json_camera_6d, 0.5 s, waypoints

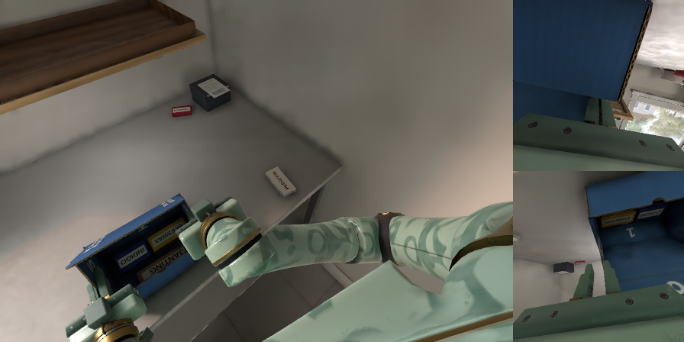R -121 86 514, -48 -10 87, -77 52 -37, 18. L -321 208 495, -61 -55 56, -79 48 -38, 2. Base. Camera 623, 0 -63 -78
{"right": {"position": [-0.121, 0.086, 0.514], "rotation": [0.415, 0.851, 0.322, -0.773, 0.516, -0.368], "gripper": 0.018}, "left": {"position": [-0.321, 0.208, 0.495], "rotation": [0.060, 0.677, 0.733, -0.787, 0.484, -0.382], "gripper": 0.002}, "base": [0.000, 0.000, 0.000]}

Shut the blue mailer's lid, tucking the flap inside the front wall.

{"right": {"position": [-0.107, 0.039, 0.490], "rotation": [0.807, 0.544, 0.232, -0.468, 0.827, -0.311], "gripper": 0.018}, "left": {"position": [-0.321, 0.210, 0.497], "rotation": [0.070, 0.682, 0.728, -0.788, 0.486, -0.379], "gripper": 0.000}, "base": [0.000, 0.000, 0.000]}
